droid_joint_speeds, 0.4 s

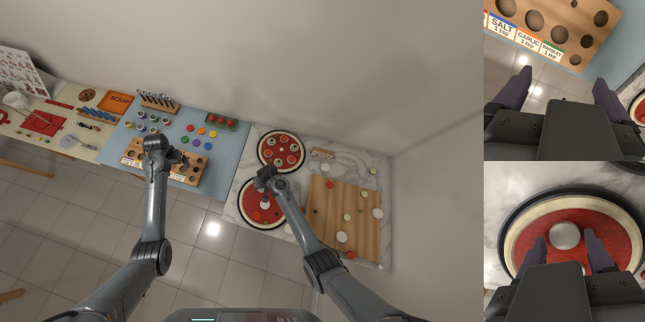R joints 8 0 -20 71 -15 -79 26, 438 -103 876, 0 0 -100, 15 -99 0, 59. L joints 14 2 6 84 3 -98 -9, 510 303 1007, 0 0 -100, 0 -100 0, 94. Torso joints 754. Base. Head 0 68. Camera 217 0 1782, 37 0 -93, 0 -100 0

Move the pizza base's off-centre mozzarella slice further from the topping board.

[0.02, 0.01, -0.04, -0.11, 0.03, 0.11, 0.00, 0.48, 0.00, 0.00, 0.00, 0.00, 0.00, 0.00, 0.00, 0.00, 0.000, 0.000, 0.000, 0.000, 0.00, 0.00]
